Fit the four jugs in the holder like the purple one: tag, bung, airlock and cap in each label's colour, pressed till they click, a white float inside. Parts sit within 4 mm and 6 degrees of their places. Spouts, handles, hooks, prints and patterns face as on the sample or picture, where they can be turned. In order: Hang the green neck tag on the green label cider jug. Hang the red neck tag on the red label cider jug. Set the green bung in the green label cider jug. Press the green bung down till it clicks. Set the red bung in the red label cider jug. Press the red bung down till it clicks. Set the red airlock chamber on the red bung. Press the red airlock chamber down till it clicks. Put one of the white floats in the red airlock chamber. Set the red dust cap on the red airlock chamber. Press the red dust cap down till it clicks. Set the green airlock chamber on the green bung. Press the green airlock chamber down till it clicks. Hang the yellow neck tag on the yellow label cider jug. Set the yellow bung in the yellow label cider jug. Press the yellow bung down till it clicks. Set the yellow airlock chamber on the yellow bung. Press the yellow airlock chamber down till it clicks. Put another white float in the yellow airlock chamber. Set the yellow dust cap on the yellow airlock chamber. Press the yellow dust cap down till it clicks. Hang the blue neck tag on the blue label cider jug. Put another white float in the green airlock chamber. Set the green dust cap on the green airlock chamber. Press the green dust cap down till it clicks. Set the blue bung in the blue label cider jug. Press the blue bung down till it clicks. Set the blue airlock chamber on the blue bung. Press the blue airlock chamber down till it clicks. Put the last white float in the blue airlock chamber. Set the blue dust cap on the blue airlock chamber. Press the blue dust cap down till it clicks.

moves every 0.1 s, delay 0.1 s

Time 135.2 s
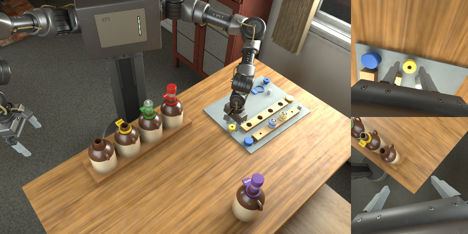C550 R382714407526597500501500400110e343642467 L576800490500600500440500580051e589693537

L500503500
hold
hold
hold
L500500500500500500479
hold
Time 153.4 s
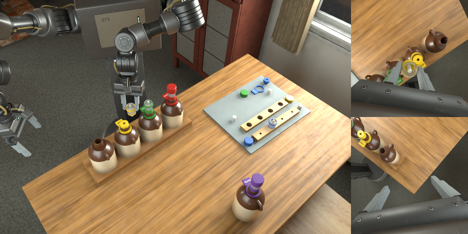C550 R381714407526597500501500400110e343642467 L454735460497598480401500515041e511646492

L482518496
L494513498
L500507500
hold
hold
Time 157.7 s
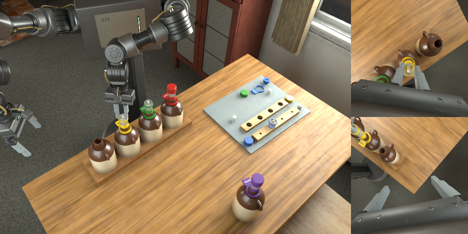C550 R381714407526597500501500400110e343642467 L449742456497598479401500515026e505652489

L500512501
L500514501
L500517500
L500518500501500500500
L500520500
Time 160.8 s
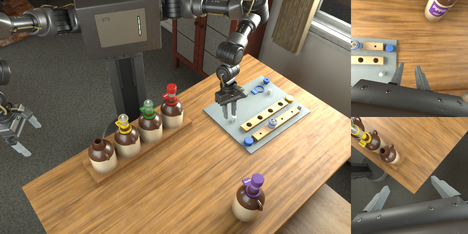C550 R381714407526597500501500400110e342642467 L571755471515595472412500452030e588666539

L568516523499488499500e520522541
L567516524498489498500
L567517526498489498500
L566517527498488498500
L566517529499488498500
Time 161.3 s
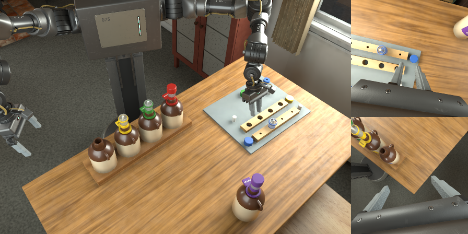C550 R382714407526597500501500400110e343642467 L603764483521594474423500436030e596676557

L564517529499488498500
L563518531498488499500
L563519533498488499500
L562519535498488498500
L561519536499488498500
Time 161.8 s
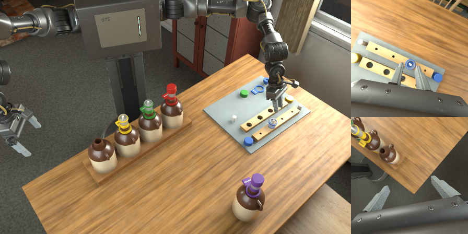C550 R382714407526597500501500400110e343642467 L634772498528593477437499422030e598682568

L560520538499488498500
L558521538499488498500
L556522539499489497500
L554523539499489497500
L546523535499490498500
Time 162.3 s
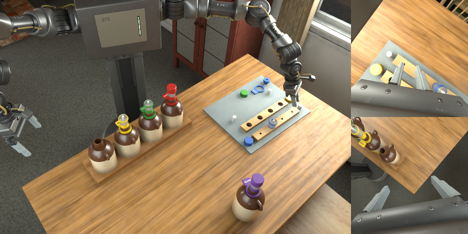C550 R381714407526597500501500400110e342642467 L661783517535592481453500412030e598690569

L536521528499492499500
L523518517500495499500
L513514510500497499500
L505508503
hold
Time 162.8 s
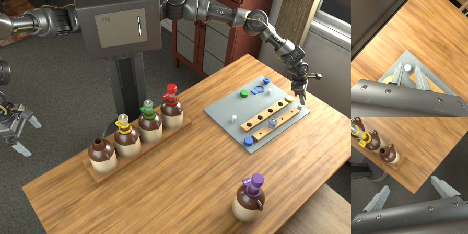C550 R382714407526597500501500400110e342642467 L673791526537591484461500408030e596698563

hold
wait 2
L499507500
L499514501
L499518501
L500516501
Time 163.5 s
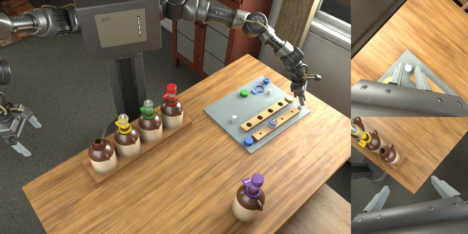C550 R381714407526597500501500400110e343642467 L672794526538591484461500408030e596701561

L499511499
L500506500
hold
hold
L500500500
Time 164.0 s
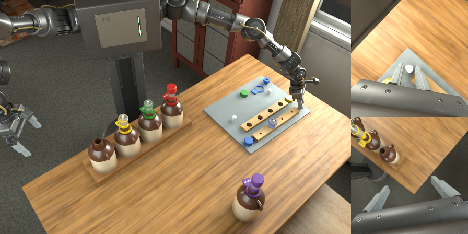C550 R382714407526597500501500400110e343642467 L672798526538591484461500408030e595704560

hold
hold
L500500500500500500485
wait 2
L499500500
L499495500
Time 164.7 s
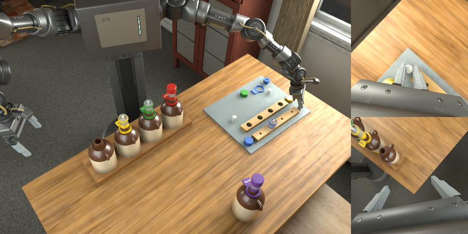C550 R381714407526597500501500400110e343642467 L672798526538591484461500408020e595704560

L499488499500500500494
L496474494500501500500
L489459486500503500500
L480450475500505501500
L472449465500507501500e504462511
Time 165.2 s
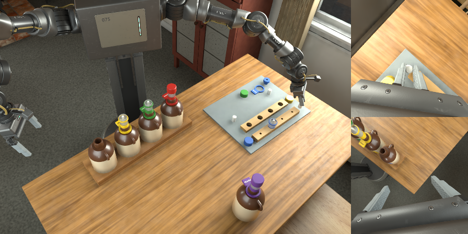C550 R382714407526597500501500400110e343642467 L670787522538591483459500409019e597693566

L464453457500509501500
L460458454500510500500
L456463453500511500500e500485498
L453467453500511500500
L450470454500511500500
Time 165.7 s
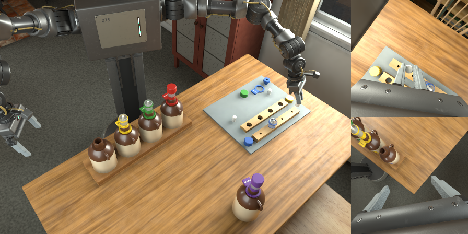C550 R381714407526597500501500400110e343642467 L652766502534591477445500417019e598682567

L448472455500511501500
L445474456500512501500
L444476458500512501500
L442478462500512500500
L439478463500512500500
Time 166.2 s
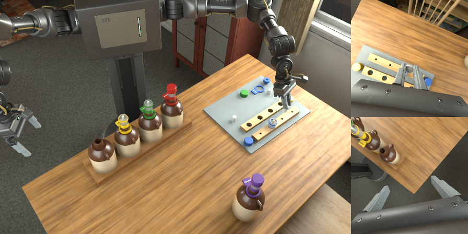C550 R381714407526597500501500400110e343642467 L627754481529591471430500429019e596676559

L437480466500512500500e492484474
L436481467500512500500
L434482470500512501500e488481470
L433483473501512501500e486483469
L432484476501512501500e484483468
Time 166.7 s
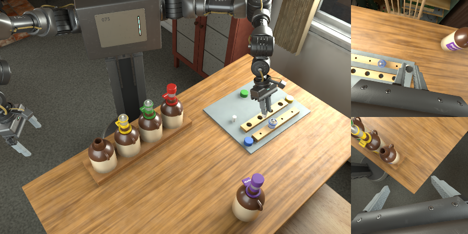C550 R381714407526597500501500400110e343642467 L596744465523591466417500444019e591668545

L431485478500512500500e483484469
L429486481500512500500
L429487484500512500500
L428487485500512501500
L428488488500511501500
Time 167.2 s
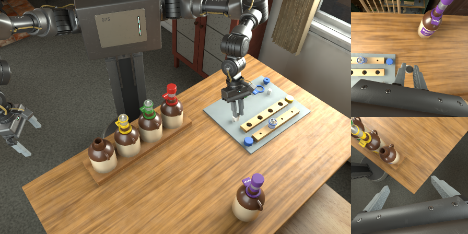C550 R381714407526597500501500400110e343642467 L563737455516591462408500461019e582661530

L427489490500511501500e469484465
L426490492500511500500e465478466
L426491495500511500500e461479466
L426491497500511500500e460483467
L427492499500511500500e459487469
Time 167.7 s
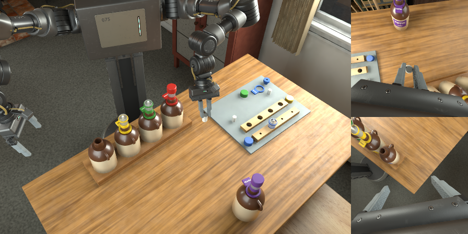C550 R381714407526597500501500400110e343642467 L528732451509591460402500478019e565653513

L427493500500510501500e452479472
L427494503500510501500e448478475
L427494504500510500500e447482476
L425495507500510500500e447490477
L426496507500510500500e445493479
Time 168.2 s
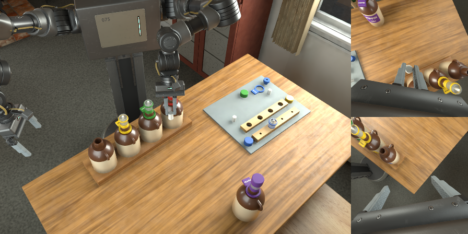C550 R381714407526597500501500400110e343642467 L493729452502591459400500495019e541645500

L428498508500510500500e445494482
L429499510500509500500e444496485
L435501511500508501500e448499488
L443504510500507501500e455502491
L458505507500506501500
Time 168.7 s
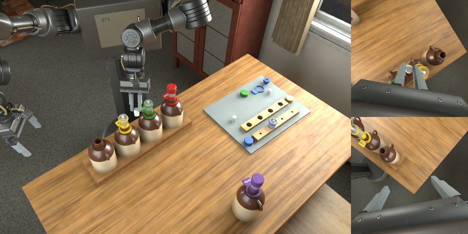C550 R381714407526597500501500400110e343642467 L459729456496591459400500510019e515643493

L473507505
L487506503500502500500
hold
hold
hold
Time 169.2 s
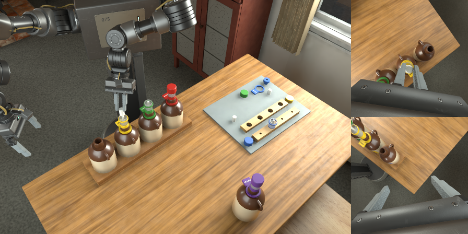C550 R381714407526597500501500400110e342642467 L449731458494591460401500515019e508645492

hold
L500500500
L500501500
L500503500
L501504500501500500500
L501506500
L501506500
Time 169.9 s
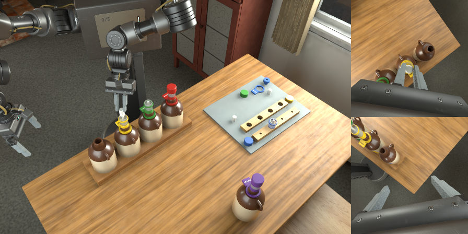C550 R381714407526597500501500400110e342642467 L449733458494592460401500515019e509646491

L500507500
L500506500
L500506500
L500506500
L500506501
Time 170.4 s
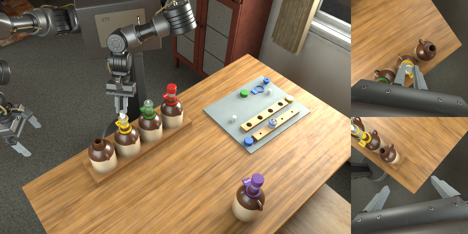C550 R381714407526597500501500400110e342642467 L449736457494592460401500515019e508648490

L500506501
L500506500
L500507500
L500507500
L500506500
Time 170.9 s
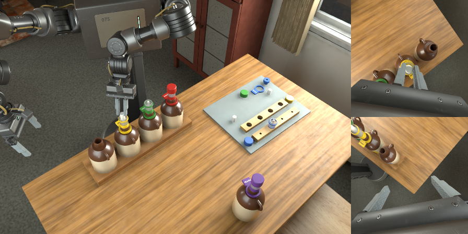C550 R381714407526597500501500400110e342642467 L449739457494592461401500515019e508650490

L501506500
L501505500
L500504501
L500502500
hold
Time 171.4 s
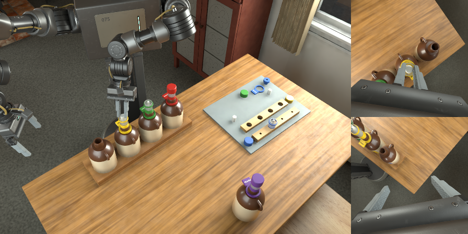C550 R381714407526597500501500400110e342642467 L449741457494592461401500515019e508652489

L500500500
hold
hold
L500500500500500500513
hold
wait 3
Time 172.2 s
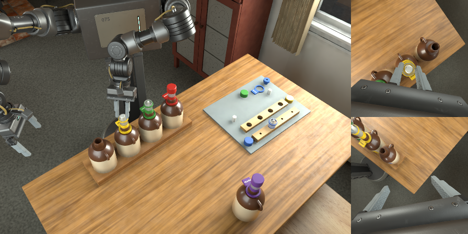C550 R381714407526597500501500400110e342642467 L449742457494592461401500515032e508652489

hold
L501496501
L502489501
L512483501500497500500
L530481501500493500500
L551486502501488500525
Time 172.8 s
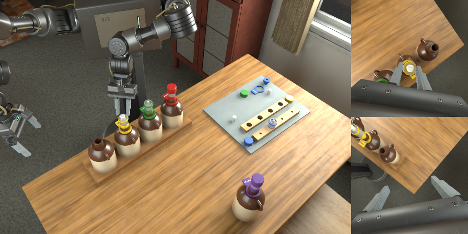C550 R381714407526597500501500400110e342642467 L453736458496592460401500511032e512648491

L565493503502486500500e548490512
L572501505502484500500e552495514
L573504506502483500500e552499515
L572507508502482500500e548497518
L572509509502482500500e546493522
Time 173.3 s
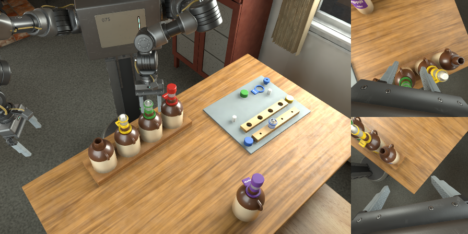C550 R382714407526597500501500400110e343642467 L486736460505593463401500485057e536646498

L572511511502483500500e546497524
L571511512502483500500
L571512513502482500500
L571514514501482500500
L570514516501482500500e546513531
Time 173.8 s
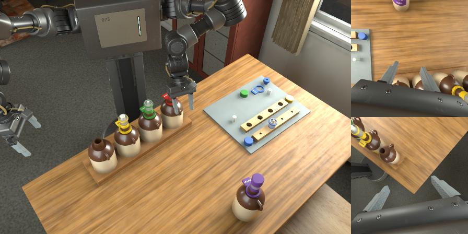C550 R382714407526597500501500400110e343642467 L520742466515594469410500457057e559649510

L570514517501482501500e543513534
L569514519502482501500
L568516520502482501500
L567517522502482500500
L567518523501481501500
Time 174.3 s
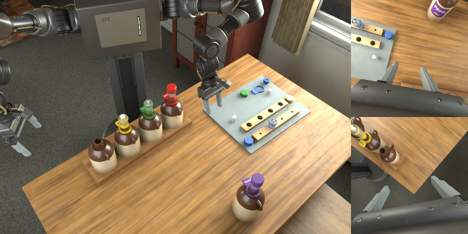C550 R381714407526597500501500400110e342642467 L554749475521595477427500432057e579656527

L565517524501482501500
L566518526501481501500
L565518528501482501500
L564519529501481501500
L563519531501481501500
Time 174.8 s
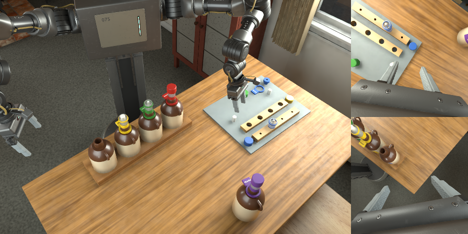C550 R381714407526597500501500400110e343642467 L585758488525596486451500413057e592667547

L562519531501481501500
L561520533501482501500
L559521534500482501500
L558521535500482501500
L558522537500481501500
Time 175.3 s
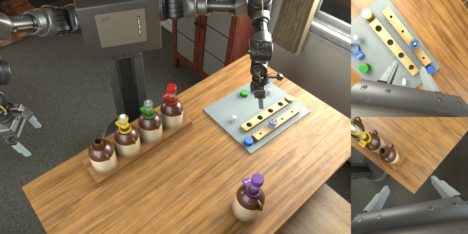C550 R381714407526597500501500400110e343642467 L614768504525597495480500402057e597676563

L557522538500481501500e505522521
L556523540500481501500
L555523541500482501500
L553524541500482501500
L551525542500482501500
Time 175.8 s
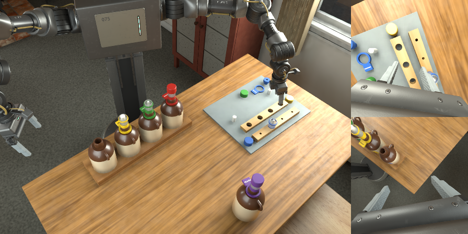C550 R382714407526597500501500400110e342642467 L640779523523597502511500401057e598684569

L549526542500482501500
L544526538499484501500
L536524533499487501500
L526521524500490500500
L515516514500494500500
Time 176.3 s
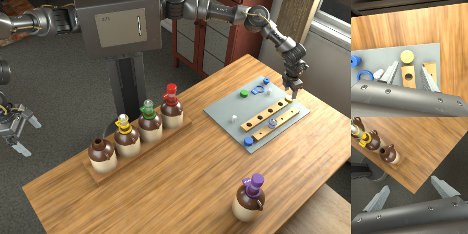C550 R382714407526597500501500400110e342642467 L660791541519598507535500406057e596695562

L507511505
L502505502
hold
hold
hold
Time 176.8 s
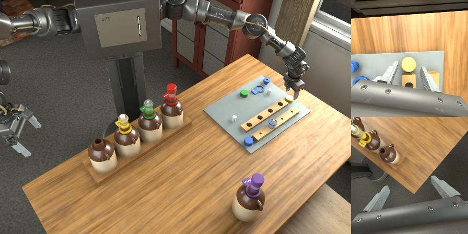C550 R382714407526597500501500400110e342642467 L662794542519598507537500407057e595699559

hold
L500508501
L500516502
L500520501
L500517500
L500512500
